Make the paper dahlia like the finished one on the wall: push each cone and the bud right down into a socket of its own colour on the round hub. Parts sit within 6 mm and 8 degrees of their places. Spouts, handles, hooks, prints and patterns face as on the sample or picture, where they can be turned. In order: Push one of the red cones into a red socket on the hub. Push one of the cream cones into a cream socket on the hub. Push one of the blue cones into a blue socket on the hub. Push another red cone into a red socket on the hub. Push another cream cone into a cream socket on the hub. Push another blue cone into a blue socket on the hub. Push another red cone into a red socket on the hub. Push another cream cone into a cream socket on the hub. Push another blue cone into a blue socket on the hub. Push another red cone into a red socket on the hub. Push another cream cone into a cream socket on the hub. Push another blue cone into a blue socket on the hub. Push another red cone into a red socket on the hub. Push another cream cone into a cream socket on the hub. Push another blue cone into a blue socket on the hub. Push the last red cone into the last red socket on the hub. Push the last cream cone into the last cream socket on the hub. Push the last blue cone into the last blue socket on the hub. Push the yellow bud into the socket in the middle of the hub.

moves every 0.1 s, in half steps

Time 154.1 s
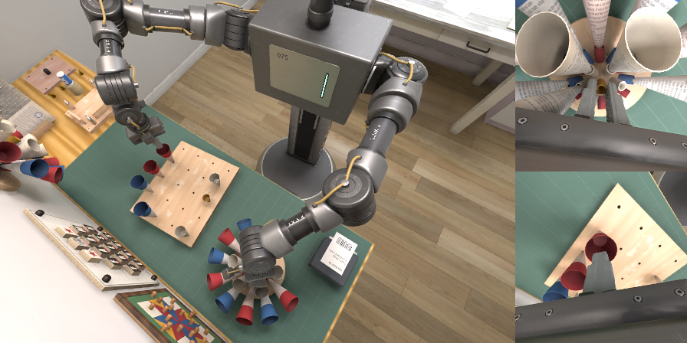C566 R394690363500600501592499540000e385603420 L482713257490600499499501600015e540627289

hold
hold
hold
R499504502 L499492502500498500500
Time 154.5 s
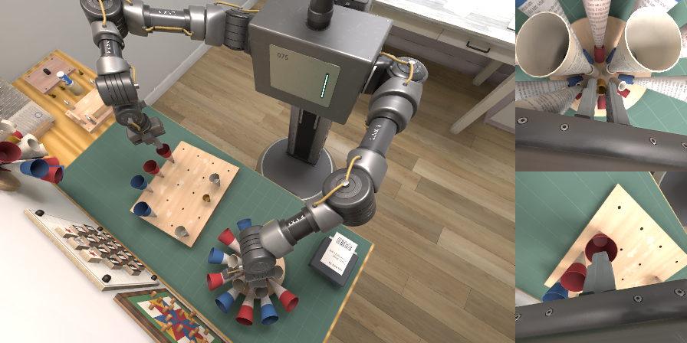C566 R394690363500600501592500540000e385603420 L482713257490600499499501600015e540627289

R501512503 L500484500500494500500
R501526503498502499500 L499484497500484500500
R502536501 L500490500500476500500e499492502
R500542500 L499494502498470499500
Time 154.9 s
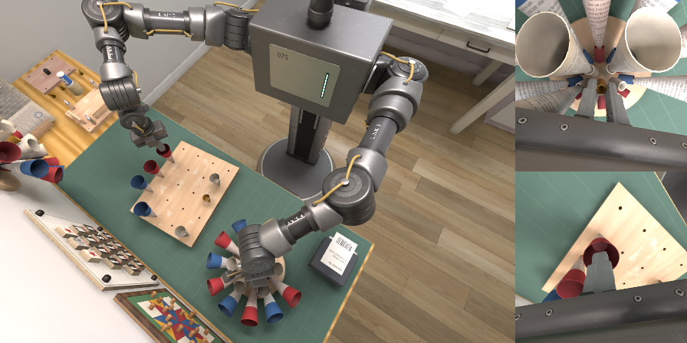C566 R394697363501600500592500539000e384606420 L482711257491600498485500599015e539626289

R500540500 L500494500497466501500
R502532501499500502500 L500496500499462502500
R502520501499500502511 L500496500502464501500
R502512501 L502496501500470500500
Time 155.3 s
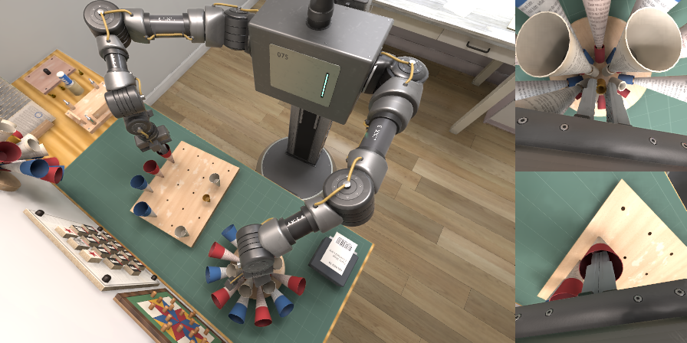C566 R394703363500600500592500539006e384610418 L482711256492600496458500591015e540627289

R499506502 L499498502500476500500
L500504500500484500500
L499510502
L500506500500498500500
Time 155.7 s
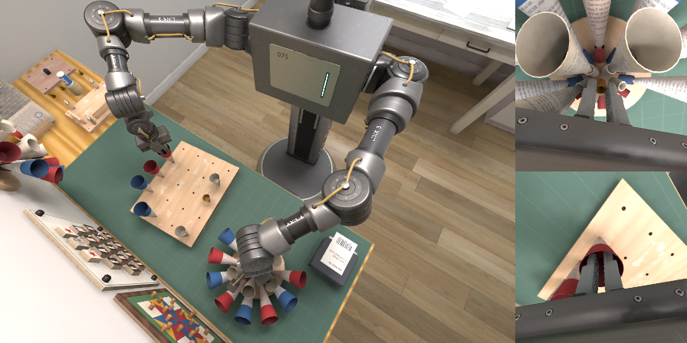C566 R394703363500600500592500539010e384610418 L482713256492600495449501586015e539629289

R501500503
R501490503
R502474501
R506452496
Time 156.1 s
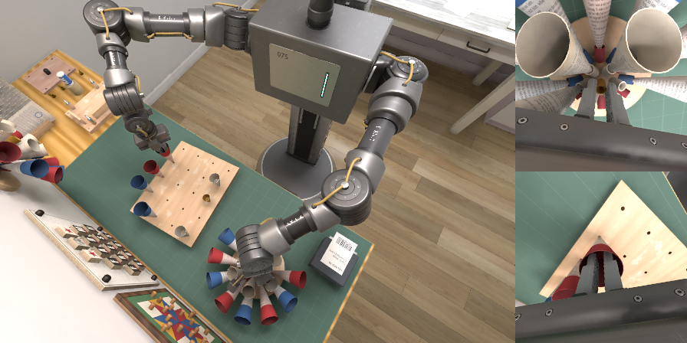C566 R394700363500600500592501539009e384609419 L482713256492600495449501586015e539629289

R515438487498496499500e512464498
R534436467493488497500e515460491
R555442450488482497500
R564456443480472496500
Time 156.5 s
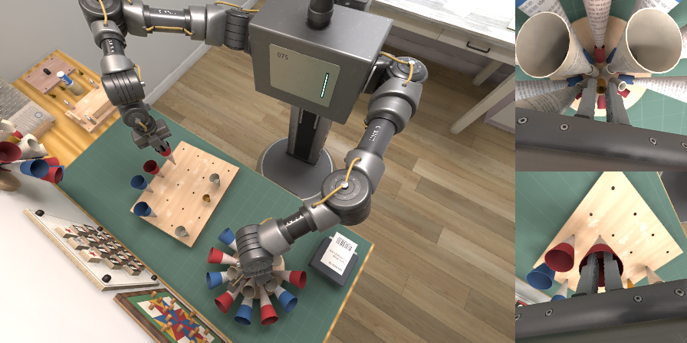C566 R403686355501600493587502549010e386601417 L482713256492600495449500586015e539629289

R564468447474464495500
R562480453470460498500
R563486455470460500500
R564492454469460502500e497508501
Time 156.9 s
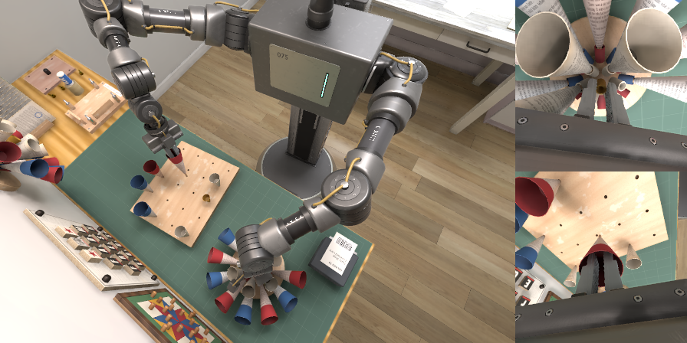C566 R417682344507596472569515570010e386602417 L482713256492600495449500586015e539629289

R564496454468460503500e497510497
R563502455467462505500e497518492
R564506454466464507500
R564510454466464509500
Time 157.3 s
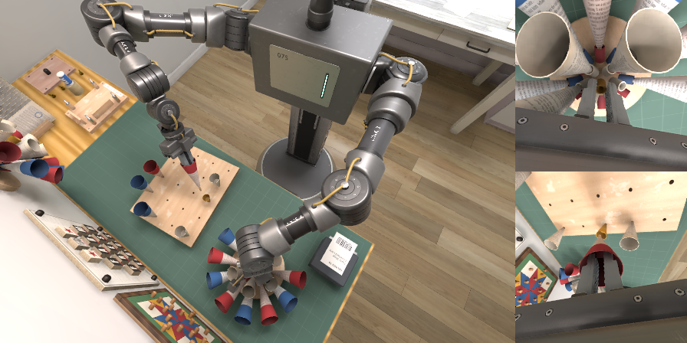C566 R431683334513587453546537581010e386605415 L482713256492600495449500586015e539629289

R564514454467464512500
R566518453466466513500
R565520450465468515500e501548459
R565524450462470516500e504554456
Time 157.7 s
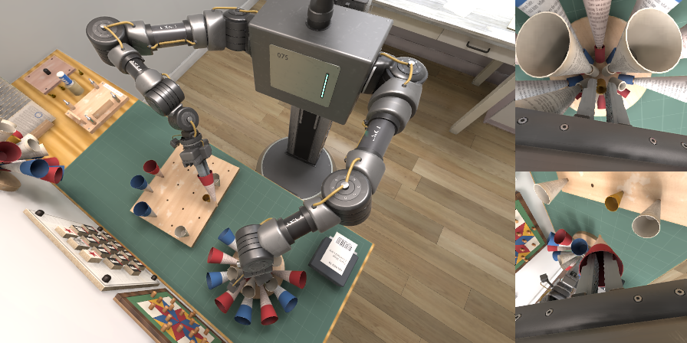C566 R445687323519574436520561577010e386614406 L482713256492600495449501586015e539629289

R565528450463470519500
R567534446463472521500
R567536442463474521500
R567538437468480519500
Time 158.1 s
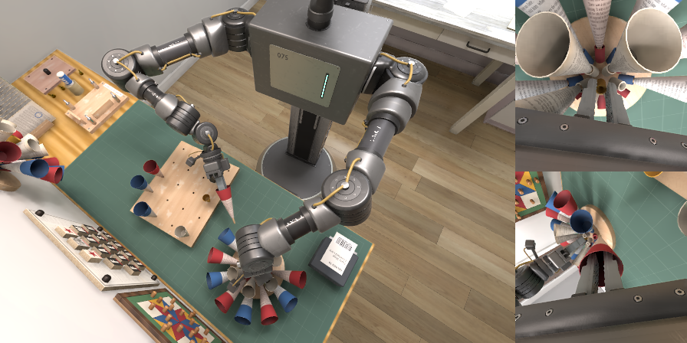C566 R460694311523559422495580559010e388631396 L482713256492600495449501586015e539629289

R566540433476486516500e536582437
R556540431485492509500
R543540431494496504500
R525532448
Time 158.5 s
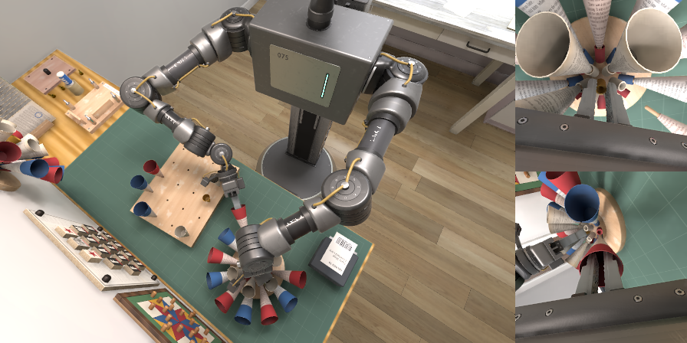C566 R471702296524553419487585551010e397645383 L482713256492600495449501586015e539629289

R512522468497500501500
R502510486
R500504496
hold
hold
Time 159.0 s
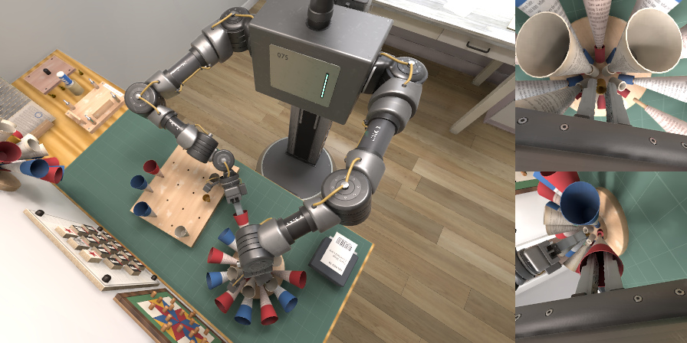C566 R472704294524552418487585550010e399648380 L482713256492600495449501586015e539629289

R503504499501502498500
R504506495501504498500
R505506489501504498500
R506508487
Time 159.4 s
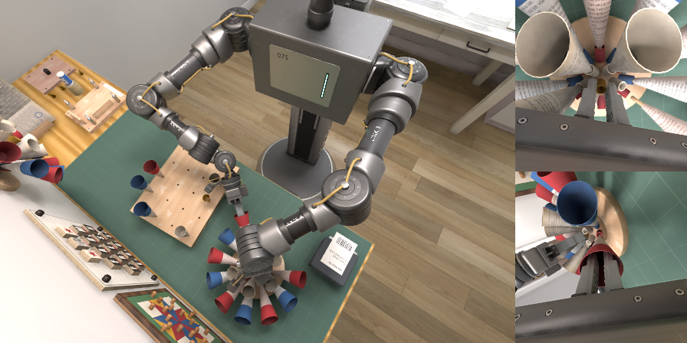C566 R473705292523552418489585551010e400649379 L482713256492600495449501586015e539629289

R506510485
R505510485
R505510485
R505510483
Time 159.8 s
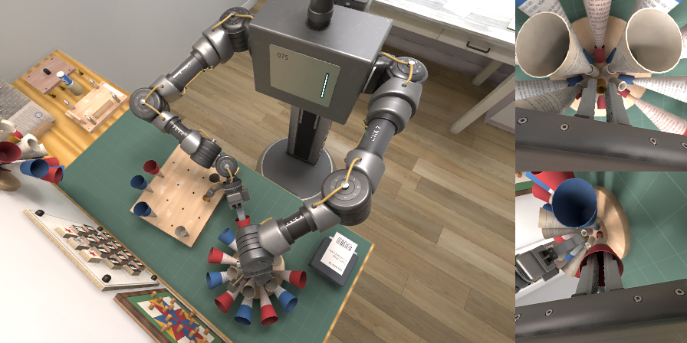C566 R474707289523552418489585551010e402651377 L482713256492600495449501586015e539629289

R505508485
R504506486
R503506488
R504506486
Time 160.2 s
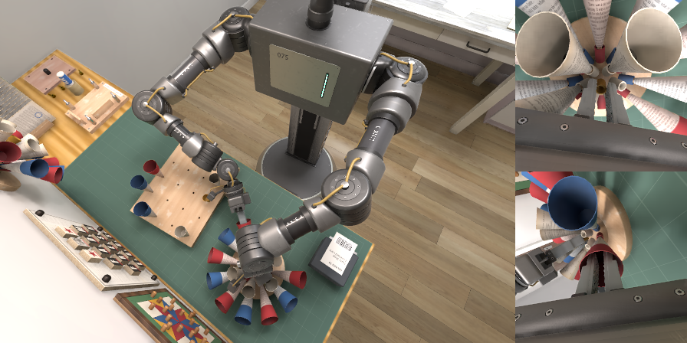C566 R474708287523552418489585551010e404652375 L482713256492600495449501586015e539629289

R505508483
R505510478 L499500502500500500500
R506512476
R507514475 L497500507
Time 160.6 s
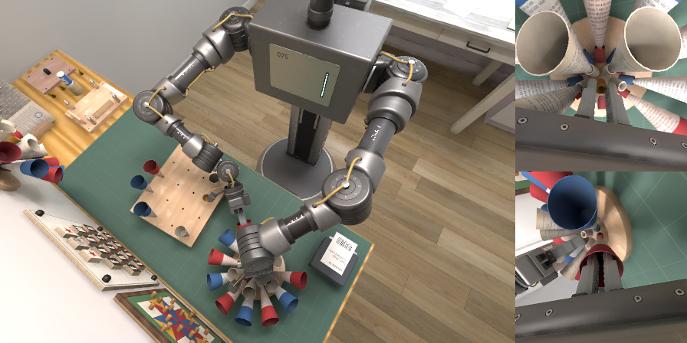C566 R475708286523552418489585551009e404652375 L483713255492599493449502586015e539629289

R508514473
R508514473
hold
hold
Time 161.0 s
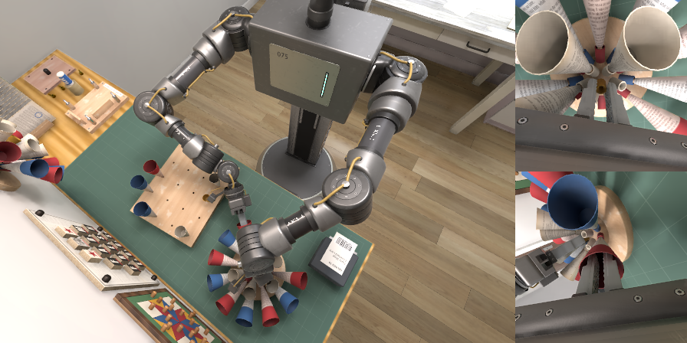C566 R475708285523552418489585551009e405652374 L483713255492599492448503586015e540629289

R503512484
R501508494e504498495
R499506502e497496501
R496502509500500500497e496498505
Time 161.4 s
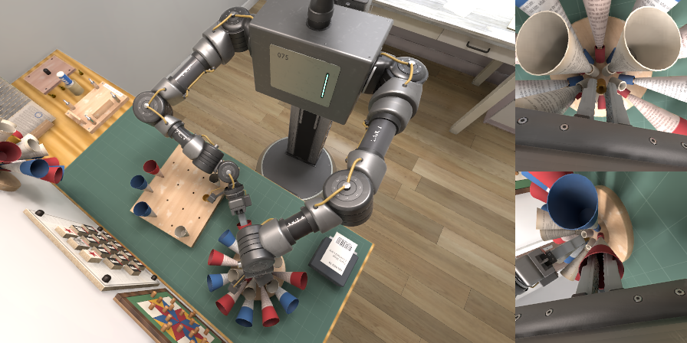C566 R475708285523552418489586551009e405652374 L483713255492599493448502586015e540629289

R498500510
R496498509502500501500 L497500507
R497498507 L496500505
R498498504502500501497
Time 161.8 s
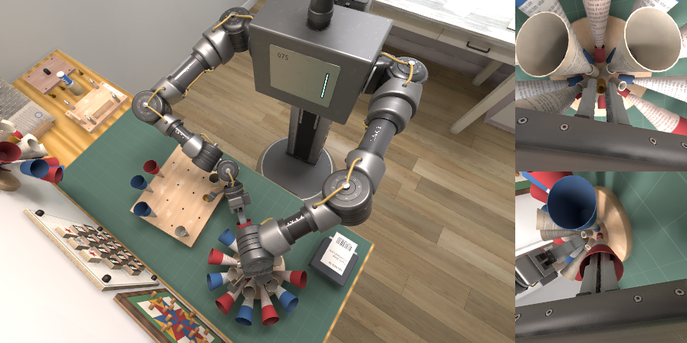C566 R474708287523552418489585551002e404651375 L482713256493600494449501586015e539629289

R500500500
hold
L498500504
hold
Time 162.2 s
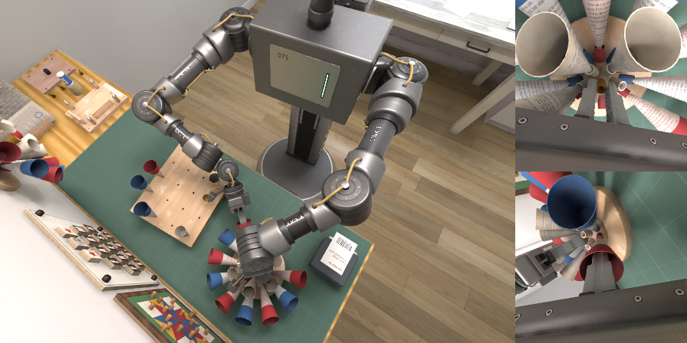C566 R474708286523552418489585551000e404651375 L482713256493600494449501586015e539629289

hold
hold
R497492512 L499500502500500500510
R492484527 L499498502500500500506
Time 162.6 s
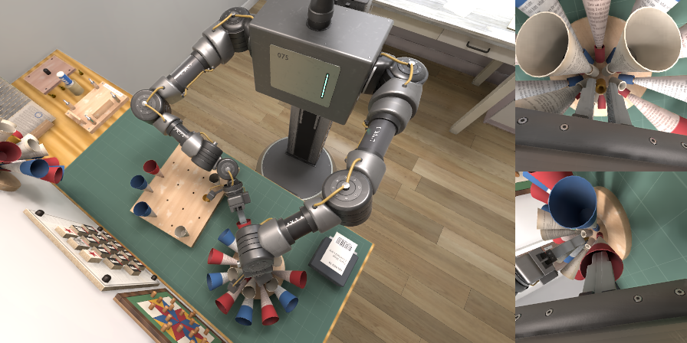C566 R474707288523552418489585551000e403651375 L482713256493600494449501586023e539629289

R486472548 L500496500
R483462564503502497500
R480460566516508489500
R479466558527516483500e482416505 L502498501
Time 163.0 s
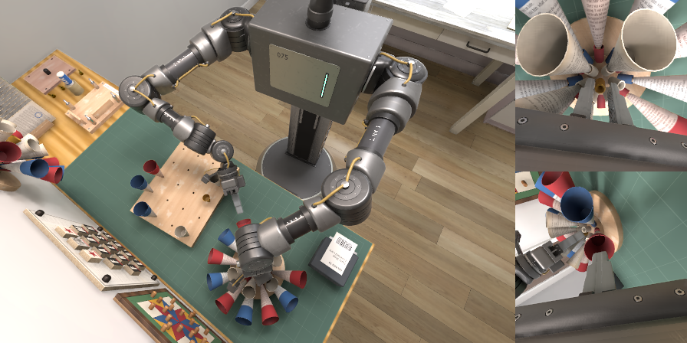C566 R470699301522557421496582558000e397644382 L482712256493600494449501586021e539628289

R480476546535522480500e499404487 L503490499
R482484536538524482500 L505482498500502500500
R480484535540526483500 L505484498500512500500
R478486536539530484500 L503490499500524500500
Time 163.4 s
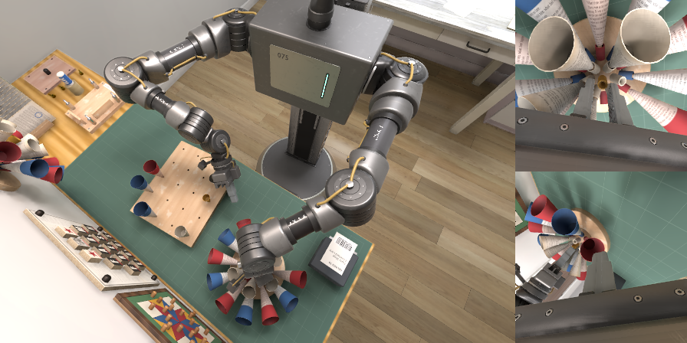C566 R465696310518574435519562576000e398625380 L483709256492600495454501589021e540626288

R476486535539532486500 L500494500500538500500
R476488535536532487500 L499498502500550500500e503484499
R477490533536532487500 L499500502500558500500
R477492533537532490500 L499500502502560501500
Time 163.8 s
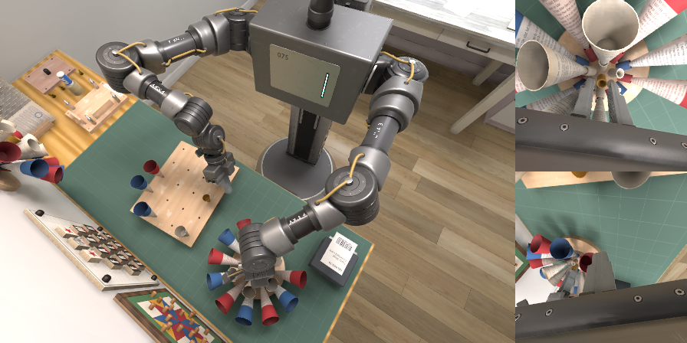C566 R460693318513588453543537582000e401613379 L483709256491600498492501600021e540624289

R474494535536534492500 L499498502501560503500
R472496534535536495500e518462493 L501498503499562502500
R473498532534536497500 L501500503500558500500
R473498532533536499500 L499500502502550501500
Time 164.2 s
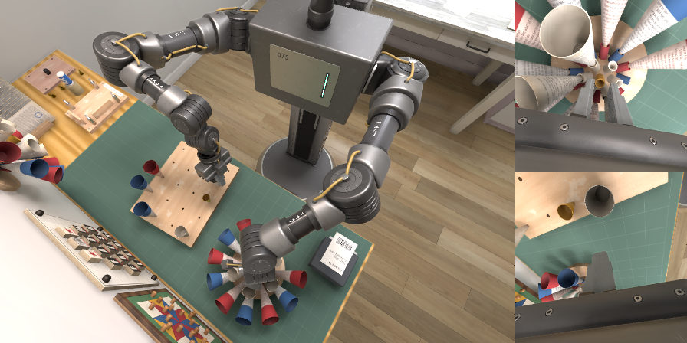C566 R454692325507597475566515574000e404605378 L483708257490599503536500593021e540622289

R470502533532536501500 L500500500500536500500
R469506532530536502500 L500500500500522500500
R468514534527530503500
R468520534522522505500 L500498500500502500500
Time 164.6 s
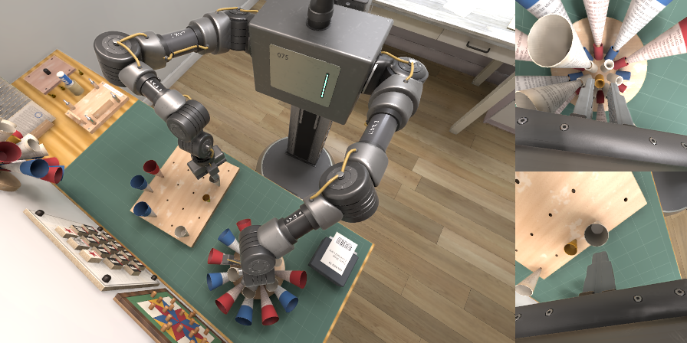C566 R447695332501600495582502557000e406604376 L483708257491599505549500587021e538622290

R478526525514514504500
R488526512
R496516505502500501500
hold
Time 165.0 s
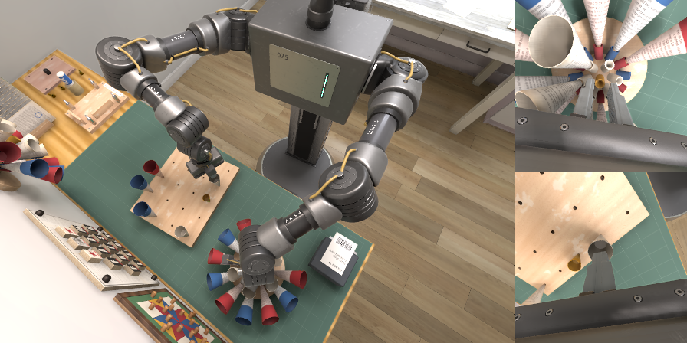C566 R445699335500600500584500554000e405607375 L483708257491599505549500587021e538621290

hold
hold
hold
R498502499 L498504499
R499508497 L498510499
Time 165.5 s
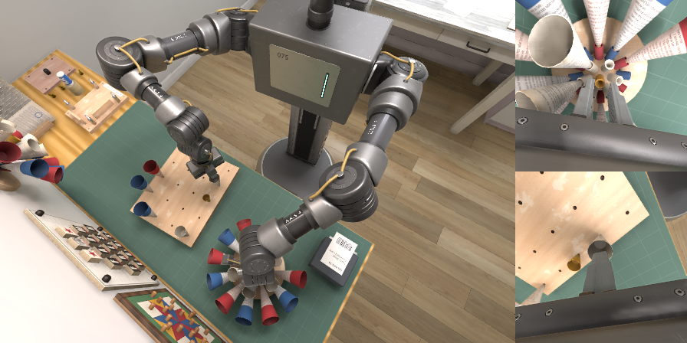C566 R445699335500600499584500554000e405607375 L483709256491599505549500587021e538622290

R501518498e505504493 L498514499
R500526500e503512493 L498516499
R500530500 L500514500
R500532500 L499512502500500500494
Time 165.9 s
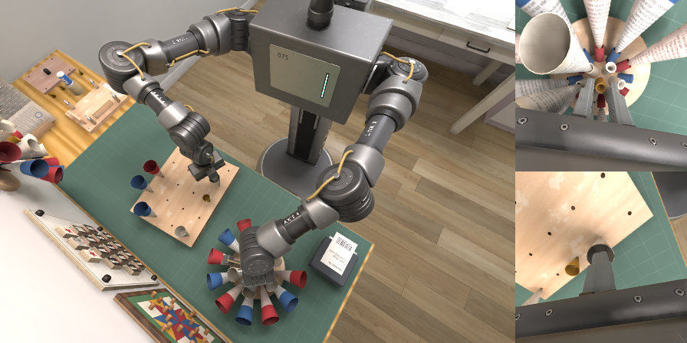C566 R445704334500600500584500554000e405610374 L483712256491599505549500587021e537624291

R499524502 L499508502
R499516502500500500510 L500504500500500500494
R502508501502500501508
R502504501
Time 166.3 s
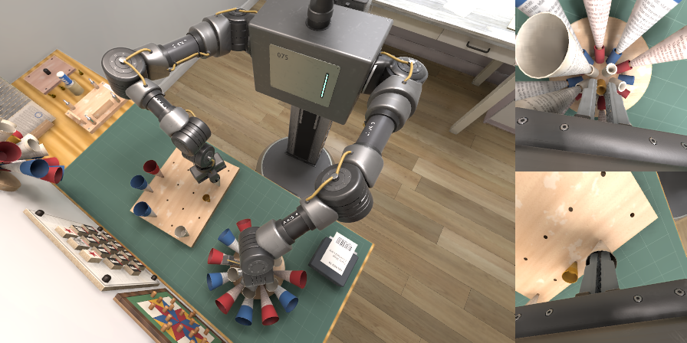C566 R445708335500600500584500554005e406613373 L482713256491599505549500587014e537625291

R500502500500500500500 L502500501500498500495
hold
hold
R500500500
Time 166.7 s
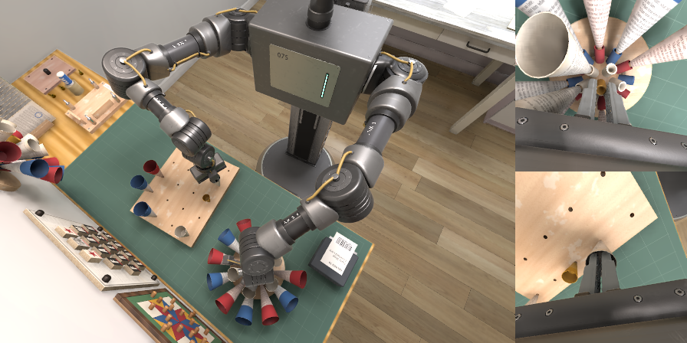C566 R445708335500600500584500554004e405613373 L482713256491599505549501587014e537625291

R500488500
R501470498
R504442491498494499500
R505424483498484499500
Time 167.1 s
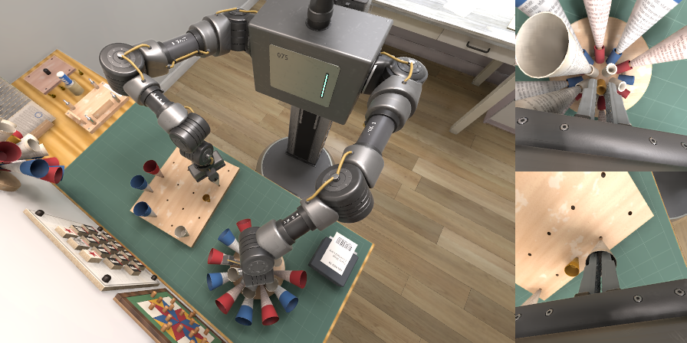C566 R445702334500600500583500556004e406608374 L482713256491599505549501587014e537625291

R510422467495464496500e514444508
R514432454492446494500e518452504
R512448453490436493500e514466504
R510462456487434494500
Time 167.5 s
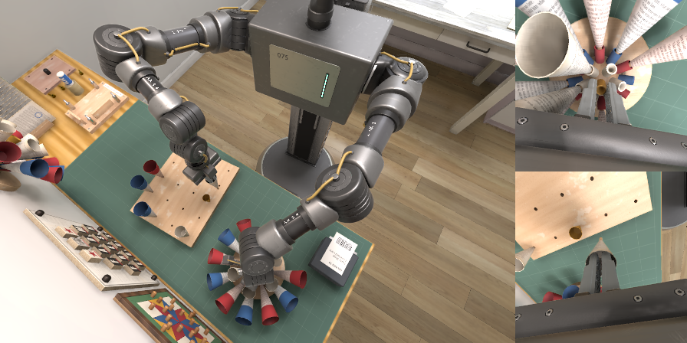C566 R447687325505600495558501582004e409598375 L482713256491599505548501587014e537625291

R510468456485434495500
R513472455484436497500
R513474455484436497500
R512476453483434499500
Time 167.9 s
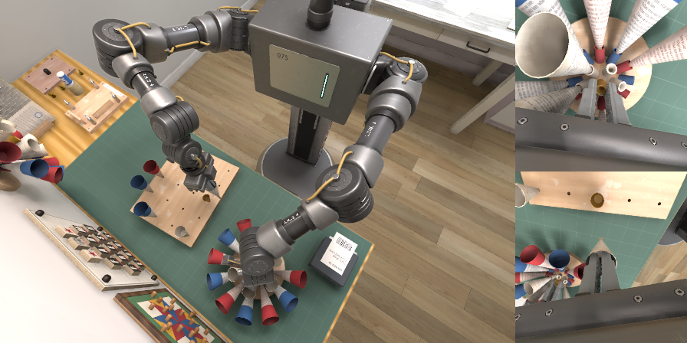C566 R450681315512599488512511599004e411596375 L482713256491599505548501587014e537625291

R513480451482434501500e515486491
R514484452480436502500e516490489
R517488451477438503500e513496490
R515490450477436503500e515498487
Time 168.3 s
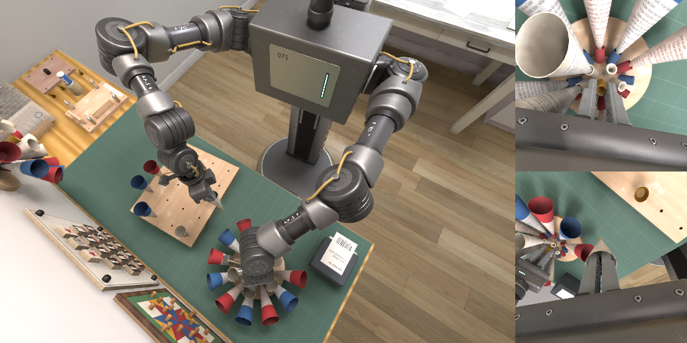C566 R453677305518596481465525590004e414594373 L482713256491599505548501587014e537625291

R516492448476436505500
R518496449475438507500
R520500450475438507500
R520502450473438508500
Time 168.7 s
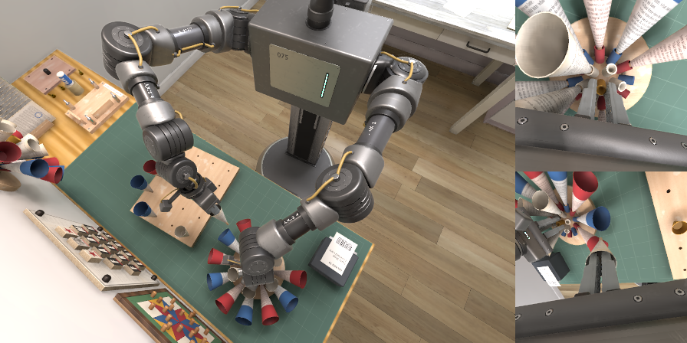C566 R456676293525593474426536558004e418594369 L482713256491599504548501588014e537625291

R520508450472440510500
R521514448472440510500
R525520443469442511500
R528530440471448511500
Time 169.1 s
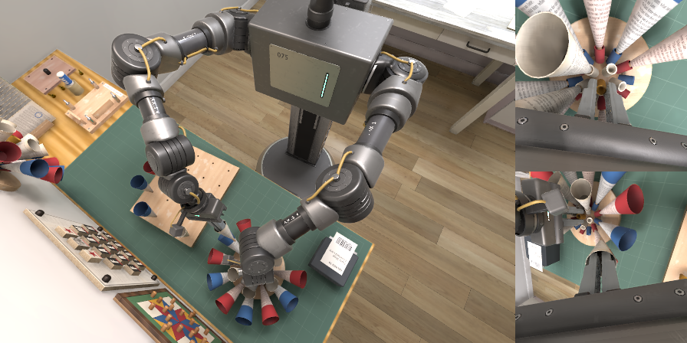C566 R461679281532589468408537511004e422599363 L482713256491599504548501588014e537625291

R534546443479462508500
R536558448487478505500
R528552466493490501500
R519536482
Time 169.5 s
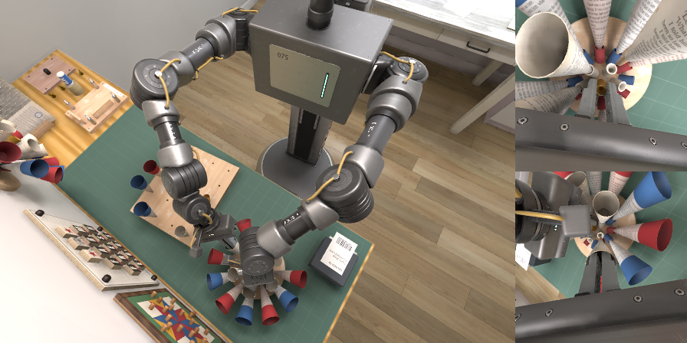C566 R468690271535587465406533488004e430608355 L482713256491599505548501588014e537625291

R507516494
hold
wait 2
R500500500
hold
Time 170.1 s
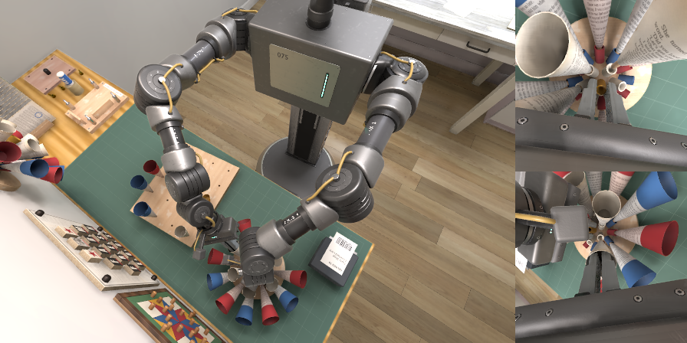C566 R468692270535587465406533489004e430610354 L482713256491599505548500588014e537625291

R502504501502502501500
R504506500503502499500
R506510496503502499500
R507514494
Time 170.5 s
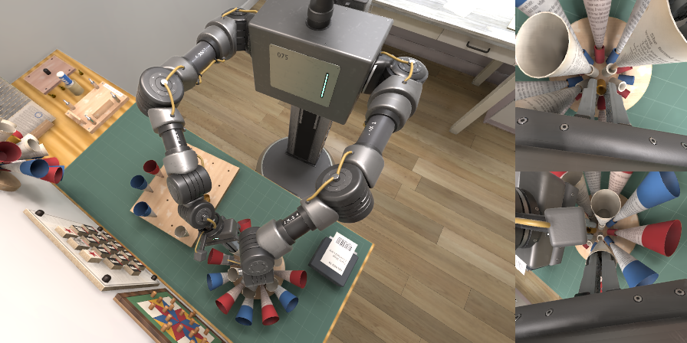C566 R469694269535587466406534490004e431611353 L482713256491599505548500588014e537625291

R509516495
R509516495
R507516494
R507516494
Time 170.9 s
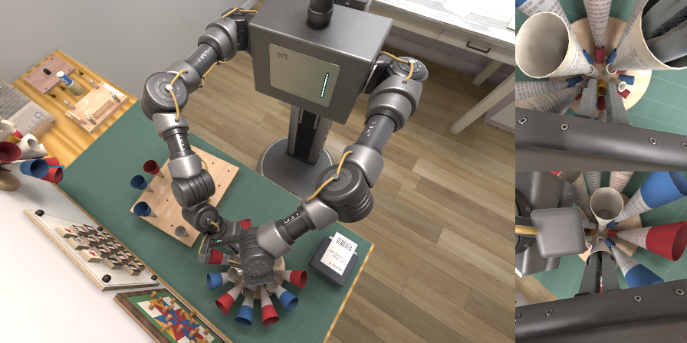C566 R471697268535587466406534490004e433614352 L482713256491599505548501588014e537625291

R507516494
R507516494
R507514494
R504512495500500500500
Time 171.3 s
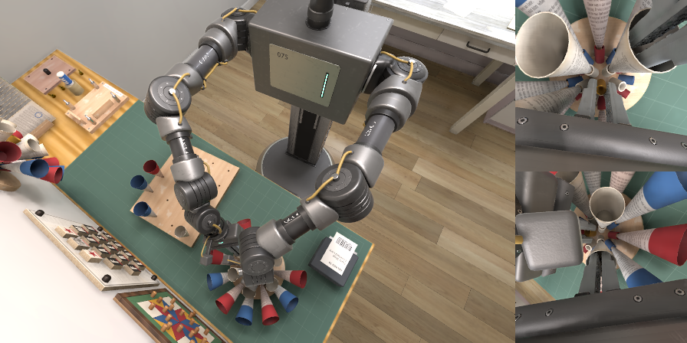C566 R472699267535587466406534490004e434616351 L482713256491599504548501588014e537625291

R507516494
R509520493
R510524491
R512526492
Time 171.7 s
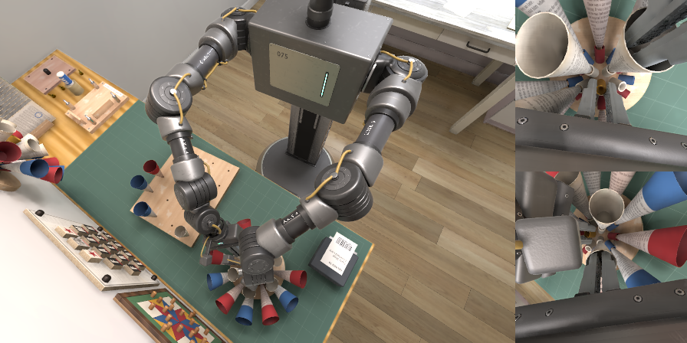C566 R471699267535587465406534490004e435617350 L482713256491600504548501588014e537625291

R512528492
R511526494
R511522496
R510514498
R506508501e504494500
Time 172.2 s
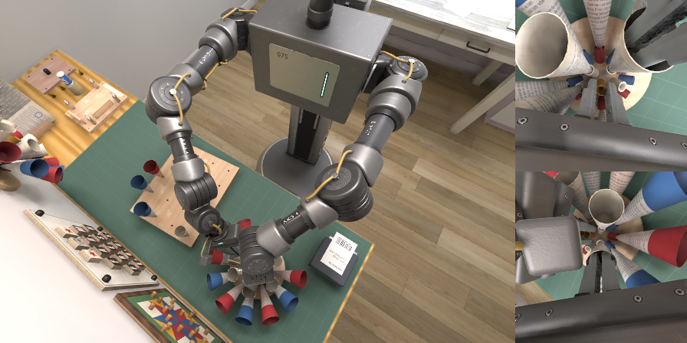C566 R471699267535587465406533491004e435616350 L482713256491600504548501588014e537625291

R503504503503498499497
R503502503
R503500503
hold
hold
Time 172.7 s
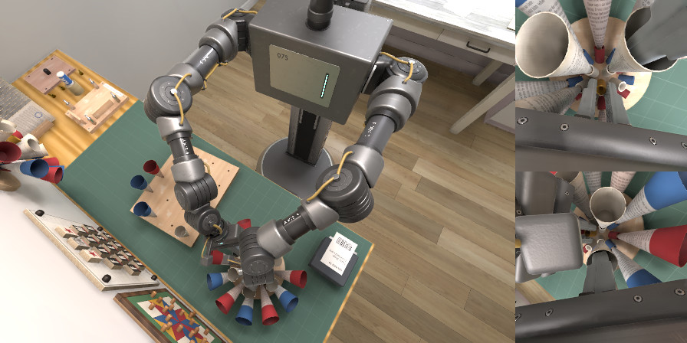C566 R472699267535587466406534490000e435615350 L482713256491599504548501588014e537625291

R499498502 L502500501
hold
R500500500
hold
R502500501
hold
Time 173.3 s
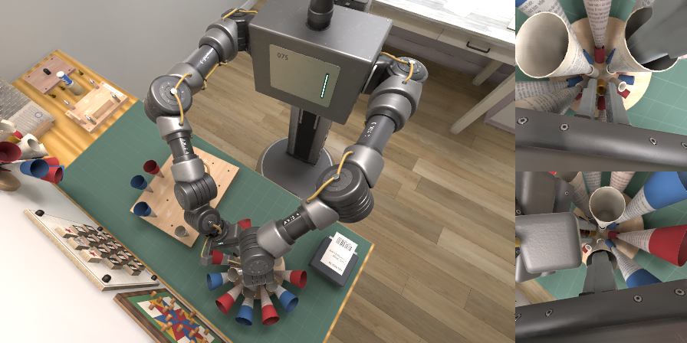C566 R472699267535587466406534490000e435615350 L482713256491599504548501588014e537625291

hold
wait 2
R498488506
R491476511
R479460519
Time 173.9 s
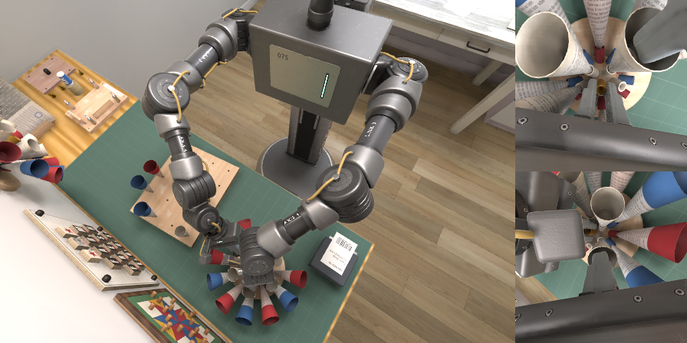C566 R471697268535587466406534490000e434613352 L482713256491599504548501588014e537625291

R465448526501502503500
R442448534504502511500
R422458538508504517500
R409472539511508520500e481464524
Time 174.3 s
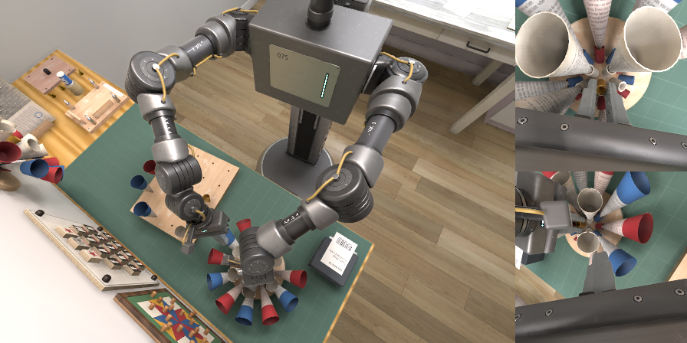C566 R459686275528590468404528493000e428602358 L482713256491599505548500588014e537625291

R403482538514512523500e487472520
R398486538516516524500e492480514
R400492539516520524500e493486512
R400496539513522525500e490496509
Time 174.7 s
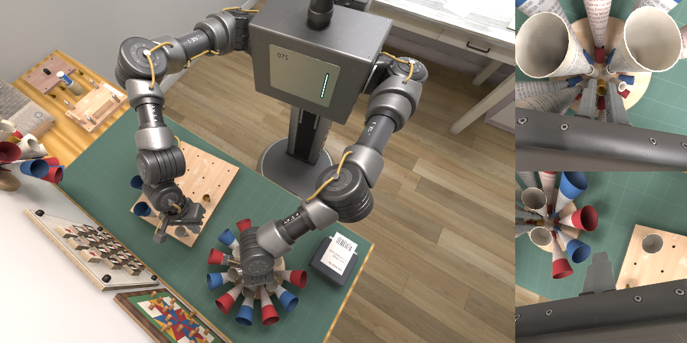C566 R437683283509597475401511506000e425598362 L482713256491599505548500588014e537625291

R396498538513522525500e489504506
R398500538511520520500e483508508
R400504539508520517500e477510514
R403506538505518509500e462520523
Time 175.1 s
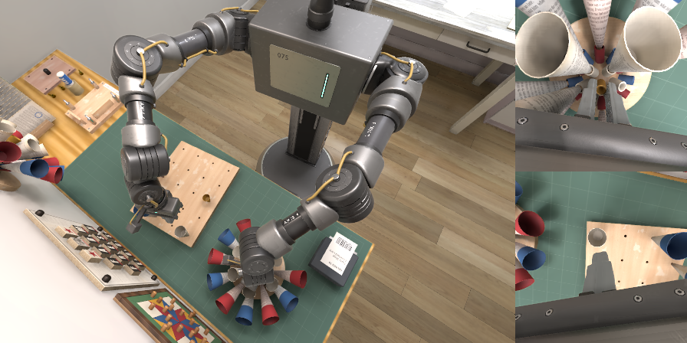C566 R415683292491598483403495522000e420599365 L482713256491599505548500588014e537625291

R404506539501516503500
R404510539498516499500
R409512539498514499500
R418516534500508500500e464522528
